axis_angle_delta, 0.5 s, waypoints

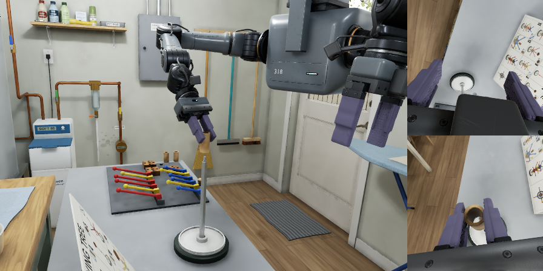R 493 -1 342, 8 72 -69, 99 -11 0, 26. L 522 413 434, 12 -10 -99, 98 -15 13, 94. Base. Camera 1037 610 550, -64 -73 -24, -76 65 4

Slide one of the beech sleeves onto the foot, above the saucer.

right position: 0.6 0.9 -19.5; rotation: 0.36 -0.64 -0.68 0.3; gripper: 0.0
left position: 0.0 0.0 0.0; rotation: -0.97 -0.20 -0.13 0.1
base: 0.0 0.0 0.0
